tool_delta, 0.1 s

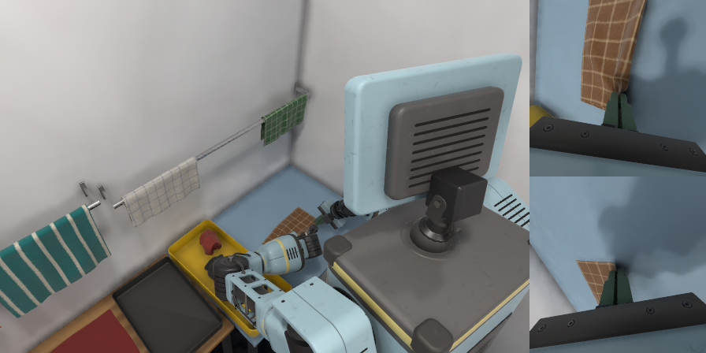R 245 1082 851, -44 85 28, 64 52 -57, 2. L 113 1081 710, -26 84 48, 62 53 -58, 2. Base. Camera 1099, 2 70 72, 100 -2 0

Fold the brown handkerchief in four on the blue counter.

R504501500500500500502 L498500500500500500502 B500500500
